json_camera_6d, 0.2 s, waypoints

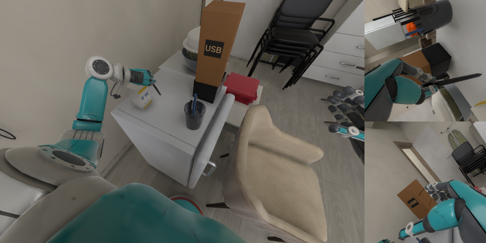R 216 -16 164, -76 -60 23, 64 -67 36, 63, tips 10 -8 81, 14 69 82, 3 70 83, -8 70 80, -19 69 68. L -116 -145 449, 22 -24 95, -96 -22 17, 2, tips 10 -24 82, 15 -34 83, 4 -37 83, -6 -27 40, -14 -27 37. Camera 427, 0 -58 -81
{"right": {"position": [0.216, -0.016, 0.164], "rotation": [0.063, -0.428, -0.901, 0.644, -0.673, 0.364], "gripper": 0.063, "thumb": [0.010, -0.008, 0.081], "index": [0.014, 0.069, 0.082], "middle": [0.003, 0.070, 0.083], "ring": [-0.008, 0.070, 0.080], "little": [-0.019, 0.069, 0.068]}, "left": {"position": [-0.116, -0.145, 0.449], "rotation": [-0.165, 0.947, 0.277, -0.962, -0.216, 0.166], "gripper": 0.002, "thumb": [0.010, -0.024, 0.082], "index": [0.015, -0.034, 0.083], "middle": [0.004, -0.037, 0.083], "ring": [-0.006, -0.027, 0.040], "little": [-0.014, -0.027, 0.037]}}

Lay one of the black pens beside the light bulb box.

{"right": {"position": [0.216, -0.016, 0.164], "rotation": [0.064, -0.428, -0.901, 0.644, -0.673, 0.365], "gripper": 0.063, "thumb": [0.010, -0.008, 0.081], "index": [0.014, 0.069, 0.082], "middle": [0.003, 0.070, 0.083], "ring": [-0.008, 0.070, 0.080], "little": [-0.019, 0.069, 0.068]}, "left": {"position": [-0.129, -0.141, 0.463], "rotation": [-0.144, 0.947, 0.287, -0.972, -0.190, 0.139], "gripper": 0.000, "thumb": [0.009, -0.029, 0.081], "index": [0.015, -0.036, 0.082], "middle": [0.004, -0.034, 0.081], "ring": [-0.006, -0.027, 0.040], "little": [-0.014, -0.027, 0.036]}}
